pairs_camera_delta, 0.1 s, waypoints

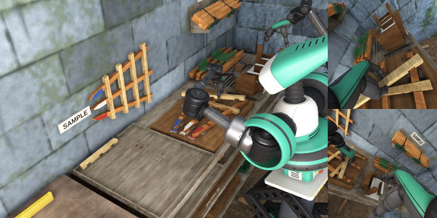R 555 -323 1561, 6 84 54, -71 -35 62, 96, tips 15 -12 123, 21 106 124, 4 106 125, -13 107 122, -28 104 102. L 293 -76 1666, 4 84 54, -32 52 -79, 17, tips 15 -30 124, 23 -61 125, 7 -61 125, -10 -42 56, -22 -42 51. Base. Camera 959, -6 -84 -54

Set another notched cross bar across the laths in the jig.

R: position x=+0 y=-1 z=+0 rotation rx=-0.1 ry=+0.0 rz=-0.1 | L: position x=+42 y=-19 z=+46 rotation rx=+1.5 ry=+13.6 rz=+8.4 grip=-15 thumb thumb_x=+2 thumb_y=-19 thumb_z=-7 index index_x=-1 index_y=+9 index_z=-3 middle middle_x=-1 middle_y=+10 middle_z=-4 ring ring_x=+0 ring_y=+1 ring_z=+1 little little_x=+0 little_y=+0 little_z=+0 | base forward=+0 left=+0 turn_left=+0.0
